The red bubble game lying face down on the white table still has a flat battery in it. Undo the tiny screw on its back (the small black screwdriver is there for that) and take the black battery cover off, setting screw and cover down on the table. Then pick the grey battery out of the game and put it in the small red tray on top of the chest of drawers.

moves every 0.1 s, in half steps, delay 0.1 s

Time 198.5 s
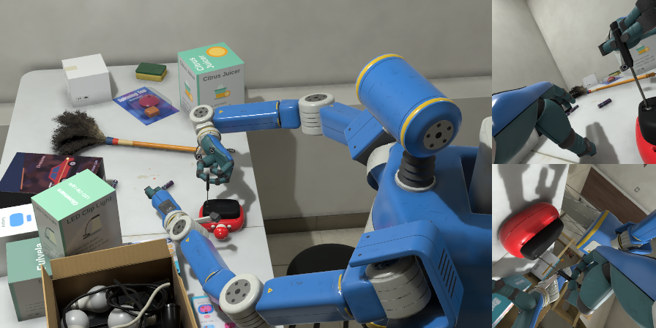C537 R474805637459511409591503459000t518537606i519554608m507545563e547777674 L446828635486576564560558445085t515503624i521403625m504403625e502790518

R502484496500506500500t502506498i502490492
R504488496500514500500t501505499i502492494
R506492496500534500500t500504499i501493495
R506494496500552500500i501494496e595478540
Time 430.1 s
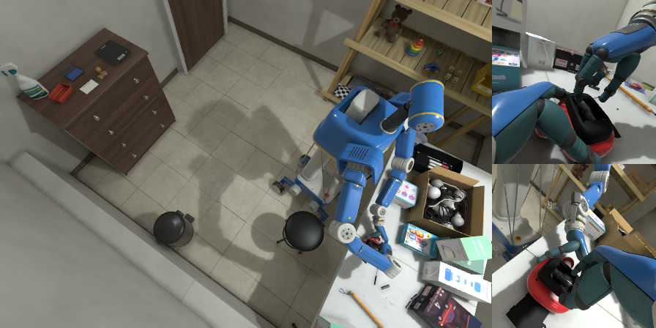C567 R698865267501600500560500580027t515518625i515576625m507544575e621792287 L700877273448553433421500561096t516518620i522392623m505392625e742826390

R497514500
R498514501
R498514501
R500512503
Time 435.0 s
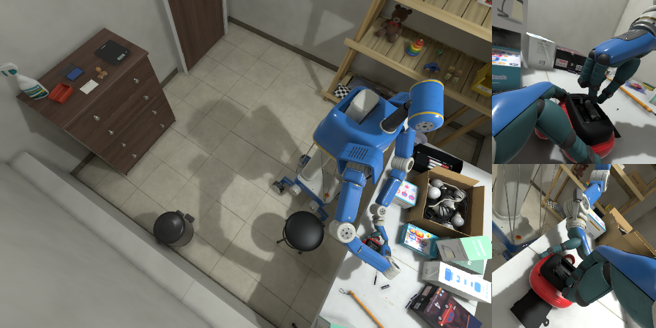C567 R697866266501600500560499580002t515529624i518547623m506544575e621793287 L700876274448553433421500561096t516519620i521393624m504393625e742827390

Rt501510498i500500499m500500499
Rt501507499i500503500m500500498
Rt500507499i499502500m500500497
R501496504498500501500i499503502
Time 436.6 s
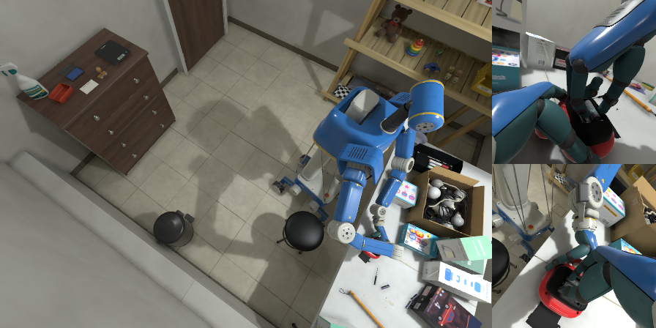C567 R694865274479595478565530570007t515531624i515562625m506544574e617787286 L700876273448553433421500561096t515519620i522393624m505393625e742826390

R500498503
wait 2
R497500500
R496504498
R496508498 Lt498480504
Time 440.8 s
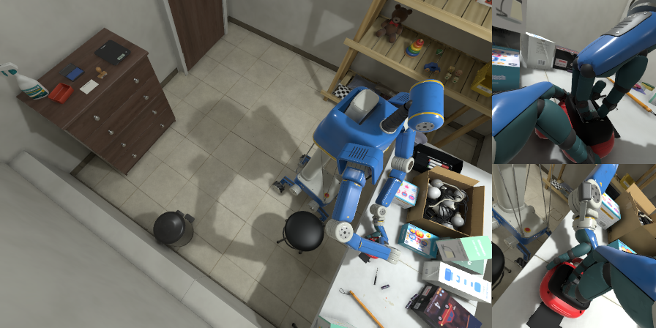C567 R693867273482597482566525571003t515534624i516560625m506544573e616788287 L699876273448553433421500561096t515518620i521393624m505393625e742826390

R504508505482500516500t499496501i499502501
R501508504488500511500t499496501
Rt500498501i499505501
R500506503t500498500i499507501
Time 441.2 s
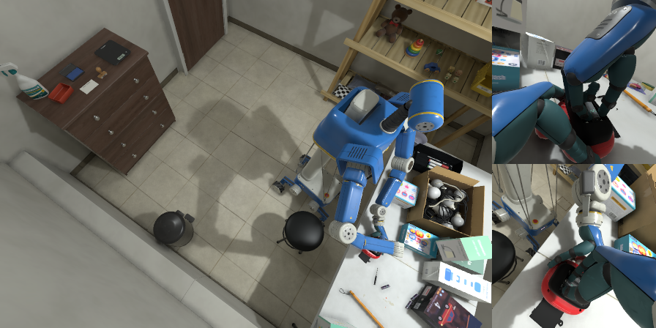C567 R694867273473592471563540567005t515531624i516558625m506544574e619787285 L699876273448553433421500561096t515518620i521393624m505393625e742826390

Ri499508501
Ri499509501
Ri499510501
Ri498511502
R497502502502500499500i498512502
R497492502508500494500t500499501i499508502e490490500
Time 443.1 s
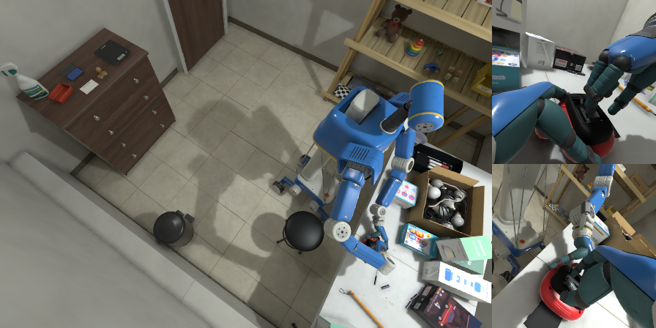C567 R691865271500600501560500580021t515522625i515572626m506544574e614790288 L699876273448553433421500561096t516518620i521393624m505393625e742826390

R500510500
R498514501
R498514501
R498514501
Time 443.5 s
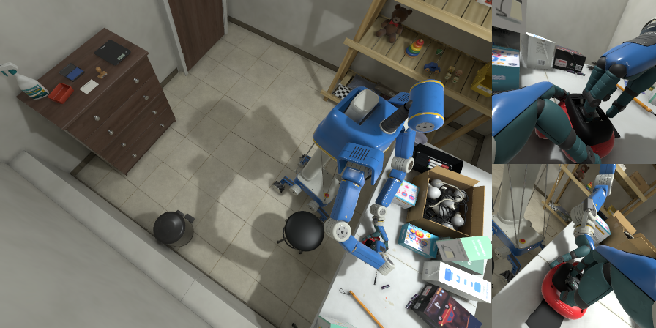C567 R691868271500600501560500580021t515522625i515572626m506544574e614791288 L699876273448553433421500561096t516518620i521393624m505393625e742826390

R498512501
R498510501
R497510500i499502500
hold
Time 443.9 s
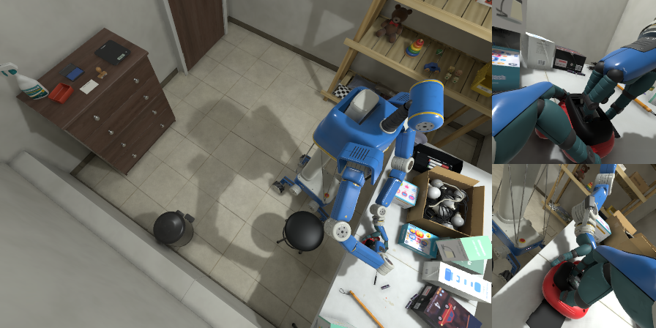C567 R691869271501600501560499580021t515522625i515571625m506544574e615792289 L699876274448553433421500561096t516518620i521393624m505393625e742826390

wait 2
R497506500i500502501
R496502498
R495500496
R496500498
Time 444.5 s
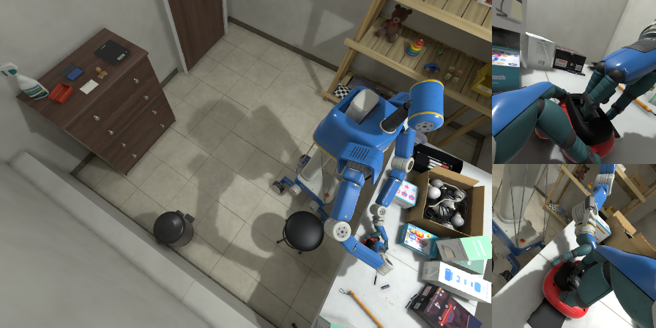C567 R691869270501600501560499580022t515522625i515573625m506544574e615792289 L699876273448553433421500561096t516518620i521393624m505393625e742826390

R495498496
R495496496
hold
Ri500497499
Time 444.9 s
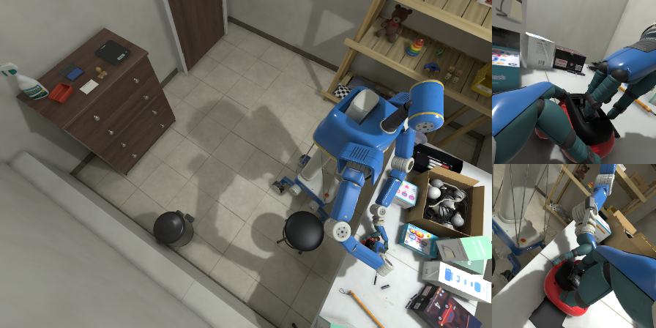C567 R690868270500600501560499580023t515522625i515576626m506544574e615792289 L699876273448553433421500561096t516518620i521393624m505393625e742826390

Ri500496499
Ri500495499
hold
R499496498i500494499
R498496497i501494499
R495494494i501493499
R494494492i501492499
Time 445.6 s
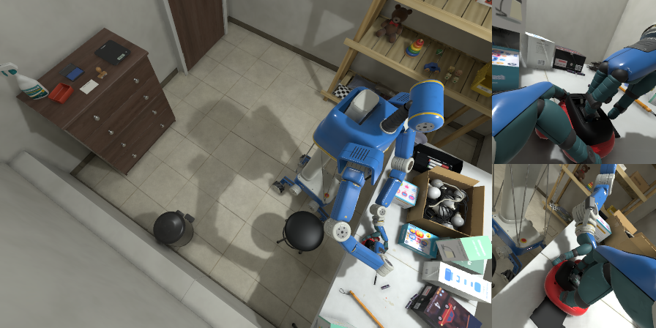C567 R690868269500600501560499580024t515521625i515576626m506544574e615792289 L699876273448553433421500561096t516518620i521393624m505393625e742826390

R494494495i501491499
Ri501490499
Ri501489499
Ri501488498
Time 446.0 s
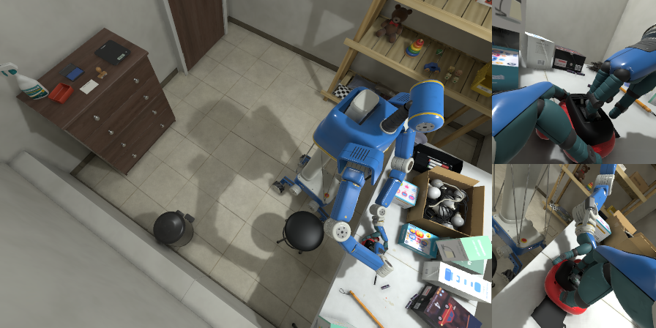C567 R689868269500600501560499580024t515521625i515576626m506544574e614791289 L699876273448553433421500561096t517518620i522394624m505393625e741826390

Lt494481503i498520504m501512501
R498496497i501488498
R496494495i501487498
R496492495
R496490495
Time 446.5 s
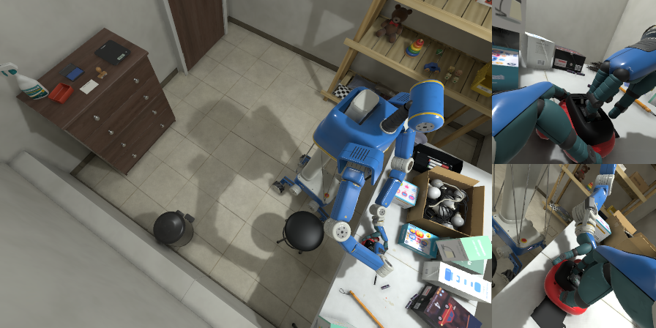C567 R689868269500600501560499580023t515521625i515575626m506544574e614791289 L699876273448553433421500561096t517518620i522394624m505393625e741826390

R496490495i502486498
Lt492481503m502512501
Ri502485497
R495496496
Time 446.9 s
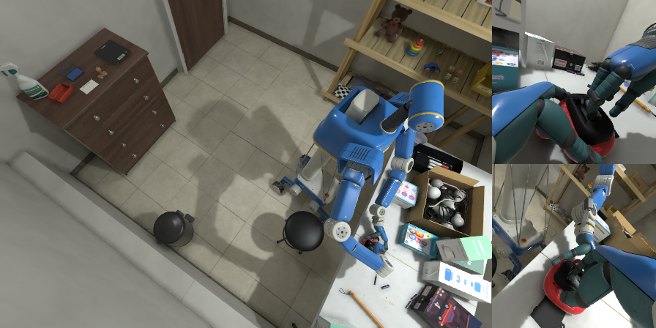C567 R689867268500600501560499580023t515521625i515575626m506544574e614791288 L699876273448553433421500561096t517518620i522394624m505393625e741826390

R495496496
Ri501485497
Ri501489498
Ri501490498
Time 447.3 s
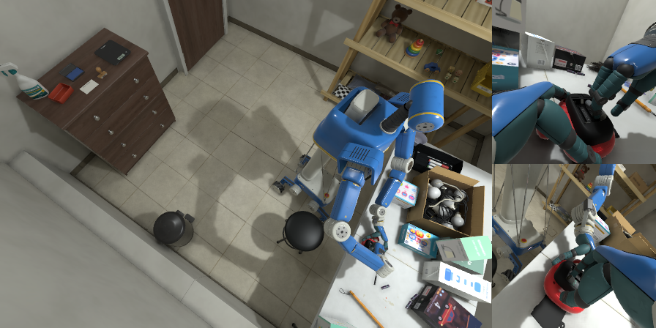C567 R689867268500600501560499580020t515521625i515569625m506544574e614791288 L699876273448553433421500561096t517518620i522394624m505393625e741826390

Ri501491498
R499496498i501492499
R499494498i501493499
R496492498
R497492500i500494499
hold
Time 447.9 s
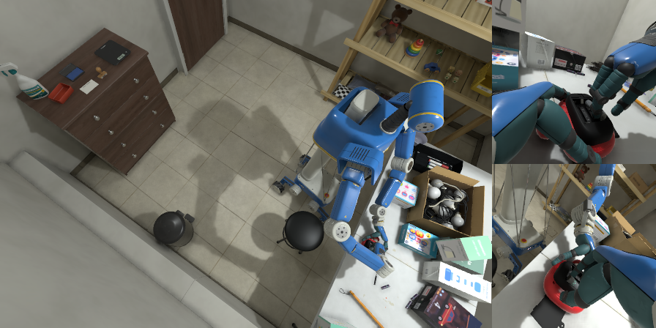C567 R689866268500600501560499580020t515522625i516569625m506544574e614791288 L699876273448553433421499561096t517518620i522394624m505393625e741826390

Ri500494499
Ri500495499
Ri501495499
R500496500498500501500i501496499
R504496505490500507500
R507494510481500515500t500506500i500497499 Lt492481503i498519504
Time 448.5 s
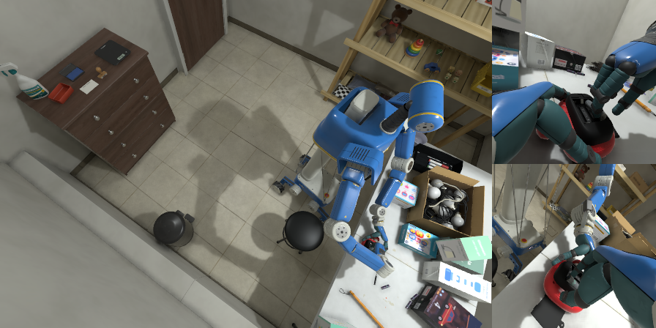C567 R689866268499600500560500580021t515522625i516570625m506544574e614790288 L699876273448553433421499561096t517518620i522394624m505393625e742826390

R510494513475500519500i499500500
R511496514473500521500t500506500e512478489
R512500516473500521500t500501499i500501500e514480489
R511500514473500521500t501511497i501489498m500500499
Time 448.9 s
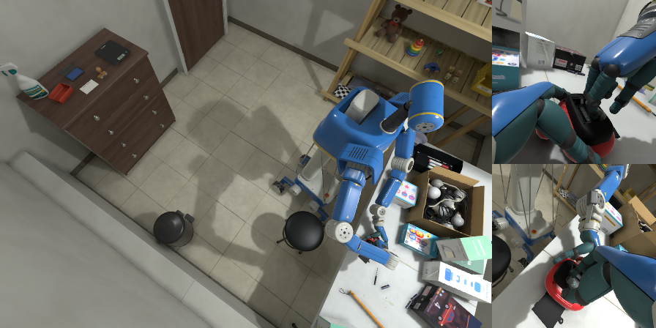C567 R690866269486598483559522578015t515528625i515570625m506544574e615787287 L699876273448553433421499561096t516518620i522394624m505393625e742826390

R508502511479500516500t502524491i503475492m500500497
R506502508484500509500t500501501i500497501m500500501
R501504502491500504500t500499501i501498500m500500501
R498506501t502514495i503484494m500500499
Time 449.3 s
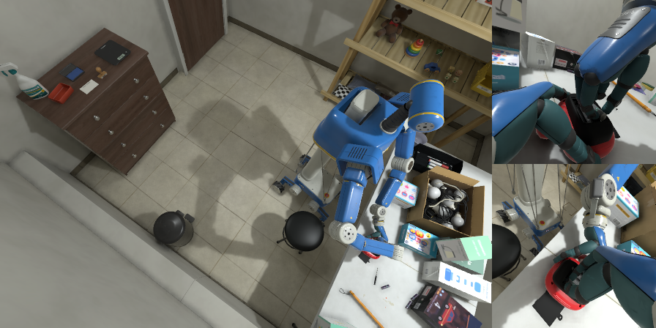C567 R691866271477592470556538574002t516536623i516562624m506544573e618785285 L699876273448553433421499561096t516518620i522394624m505393625e742826390

R498506501t504529485i506470484m500500497 L502500503
Rt503522490i504477490m500500497
R498502501t502521492i503479492m500500497
Rt502517494i503483494m500500497
Rt502513496i503487496m500500497
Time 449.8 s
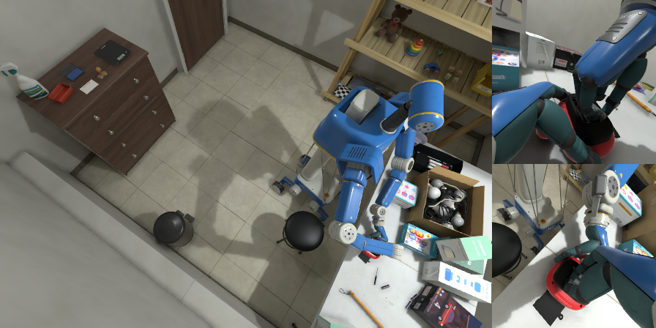C567 R691867271476592469556539574000t515537622i516560624m506544570e618785285 L699876273448553433421499561096t516518620i522394624m505393625e742826390

Rt502508497i502492497m500500497
Rt501505499i501495499m500500497
R498504501498500504500t500501500i499499500m500500497
R500506503492500509500t500499500i499500500
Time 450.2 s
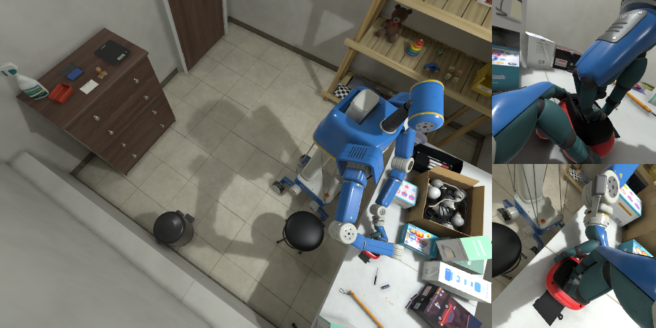C567 R691867271477592469556539574001t516536623i517560624m506544566e618785285 L699876273448553433421499561096t516518620i522394624m505393625e742826390

R500506503489500508500t501510497i501490497m500501500
R500504503t503524490i504477490m500500501
Rt505536480i507465480
Rt505535481m500500499
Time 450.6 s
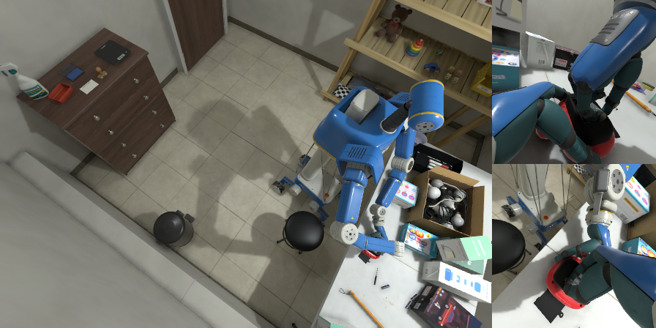C567 R692867271473589464554545571001t516536623i516561624m506545565e620785285 L699876273448553433421499561096t516518620i522394624m505393625e742826390

Rt505536481i507465480
Rm500501498
Rt505536480
hold
hold
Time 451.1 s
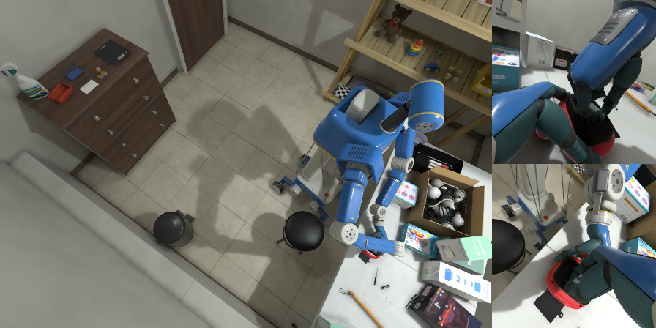C567 R692867271473589464554545571000t515538623i516560624m506545563e620785285 L699876273448553433421499561096t516518620i522394624m505393625e742826390

hold
R498500501
R500496503
R501494504
R501492504 Lt494482503i497520504
R502488506
R504486505
R504486505
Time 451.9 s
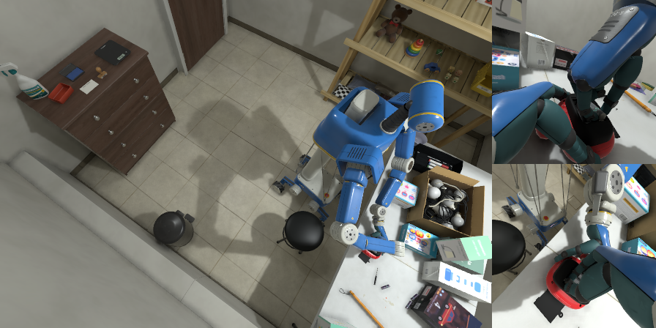C567 R692866271472589464554545571000t515538623i516560624m506545563e620785285 L699876273448553433421499561096t516518620i522394624m505393625e742826390

R505486504
hold
hold
hold
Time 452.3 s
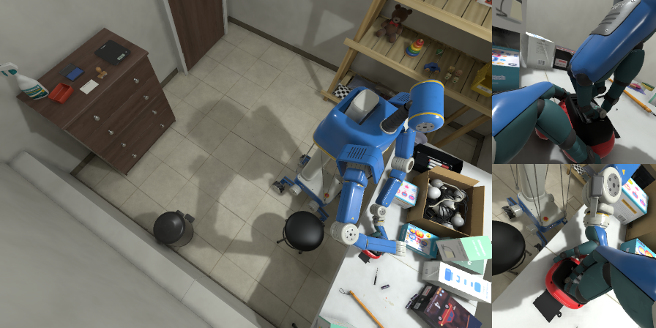C567 R692865271472589464554545571000t515538623i516560624m506545563e620785284 L699876273448553433421500561096t516518620i522394624m505393625e742826390

R502492503
R502488503
R502486503
R501486502
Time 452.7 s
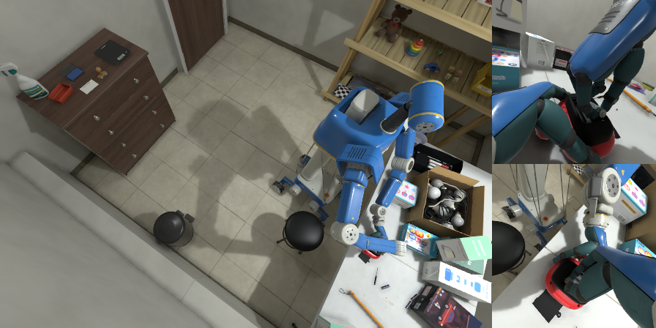C567 R692865271472589464554545571000t515538623i516560624m506545563e620785284 L699876273448553433421499561096t516518620i522394624m505393625e742826390

R501486502
R500492503
R501494502
Lt496482503m501513501
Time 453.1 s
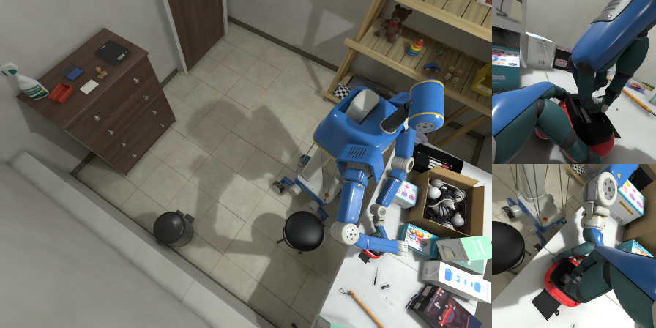C567 R693863271473589464554545571000t515538623i516560624m506545563e620784284 L699876273448553433421499561096t515518620i522394624m505393625e742826390

hold
R500498503
hold
R500490503502500499500t506529485i506470484
R498476501503500498500t505525488i505474488
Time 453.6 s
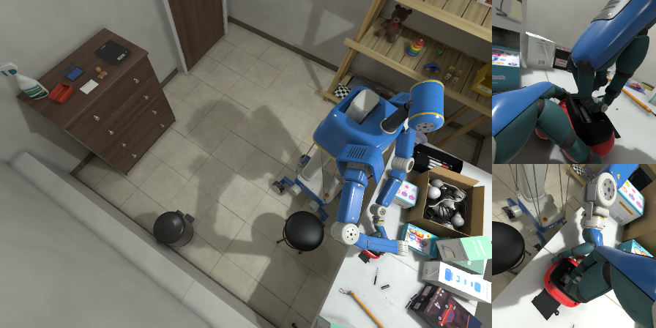C567 R693862271473589464554545571000t515538623i516560624m506545563e620784284 L699876273448553433421499561096t516518620i522394624m505393625e742826390

R496466495508500494500t505522490i504477490
R494464492516500488500t504520491i504479491
R489468488522500483500t503518493i504480492
R485468484525500481500t502517493i503481492
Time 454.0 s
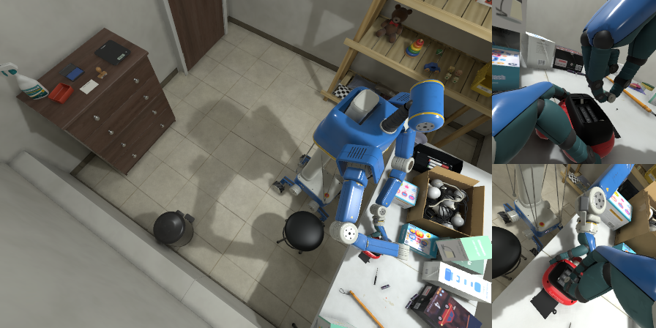C567 R692857270478593472556536575000t517538623i517560625m506545563e617781284 L699876273448553433421499561096t516518620i522394624m505393625e742826390

R487472482525500481500t501516494i501482493
R489476486522500483500
R494484492516500488500t501516494i501483493
R498490497t502516494i503484494
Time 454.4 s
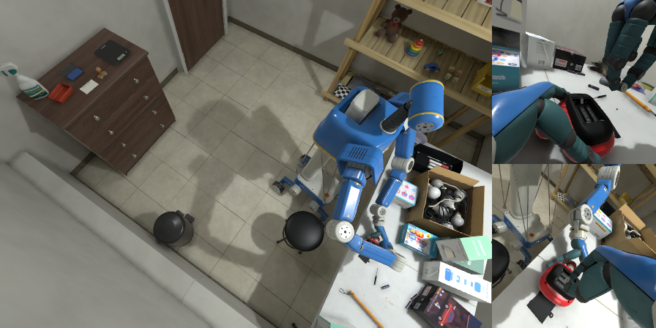C567 R690852268490599488559516579001t516537623i516560624m506545563e613780286 L699876273448553433421499561096t516518620i522394624m505393625e742826390

hold
Rt502515494
Rt501515494
Lt496486503i498515504m501510502
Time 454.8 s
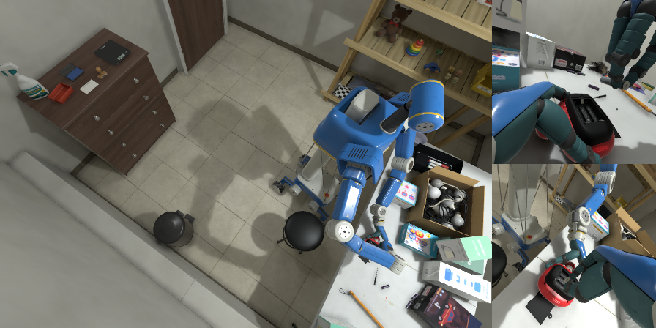C567 R690851267492599489560513579001t516537623i516560624m506545563e612780286 L699876273448553433421499561096t516518620i522394624m505393625e742826390

Lt499495501i499505501m500503500
Lt500501499i500499499m500499499
Lt500503498i500497498m500497498
Lt499505497i500496497m500495497
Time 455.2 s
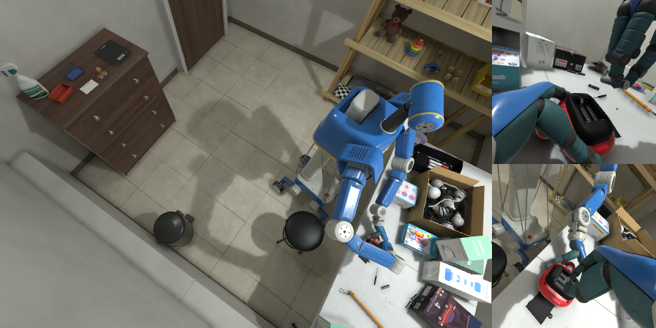C567 R690852267492599489560514579001t516537623i516560624m506545563e612780286 L699877273448553433421500561096t517520619i522392623m505391624e742826390

Lt500512492i499484489m500484489
Lt498512491m500486490
Lt496506496i499490493m499491493
Lt499500500
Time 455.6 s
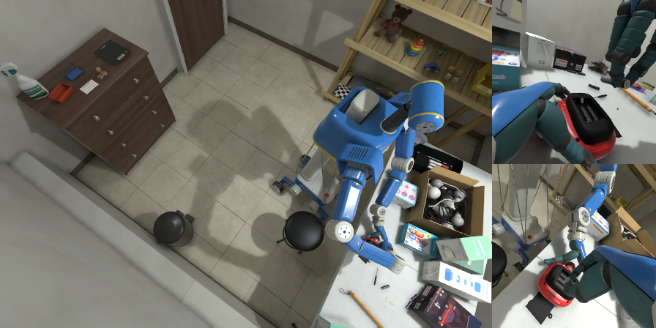C567 R690852267492599489560514579001t516537623i516560624m506545563e612780286 L700877273448553433421500561096t516532611i521377613m505377615e742827390

hold
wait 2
R500494503 L500494503
R500486503e503486498 L500484503e499488498
R500472503e503472498 L501472502e498474497
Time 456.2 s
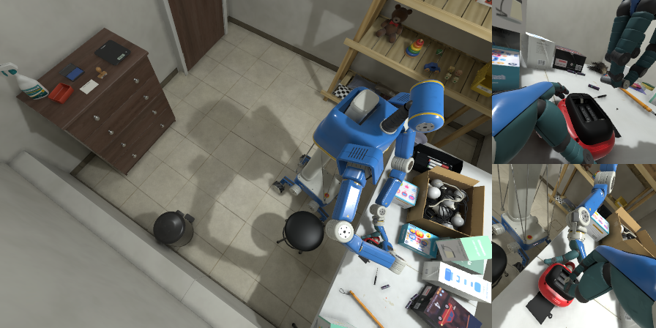C567 R690851267492599489560514579001t516537623i516560624m506545563e612780286 L699876273448553433421500561096t516531612i521376612m504376614e742827391

R500458503e502462499 L501460502e498460497
R501450504e502458499 L501450504e500456497
R501440504e502454499 L501440504e504454499
R501444504e502454499 L500444503e502454499
